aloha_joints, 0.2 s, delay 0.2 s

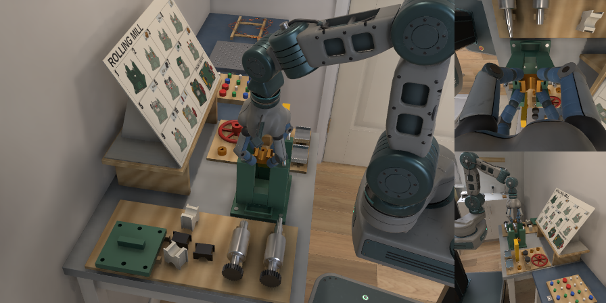R joints -72 75 -3 126 14 54 19, 397 88 173, 2 -15 -99, 83 -55 10, 42, tips 0 -29 157, 30 0 157, 0 31 157, -31 0 157. Torso joints 591. Base. Camera 156 875 849, 30 -71 -63, -92 -39 0
[-1.258, 1.306, -0.044, 2.193, 0.252, 0.949, 0.335, 0.26, 0.000, -0.029, 0.157, 0.030, 0.000, 0.157, 0.000, 0.031, 0.157, -0.031, 0.000, 0.157, 0.591, 0.000, 0.000, 0.000]

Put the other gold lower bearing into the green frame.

[-1.249, 1.318, -0.044, 2.204, 0.238, 0.943, 0.337, 0.17, 0.000, -0.023, 0.154, 0.019, 0.000, 0.153, 0.002, 0.021, 0.153, -0.020, 0.000, 0.153, 0.591, 0.000, 0.000, 0.000]
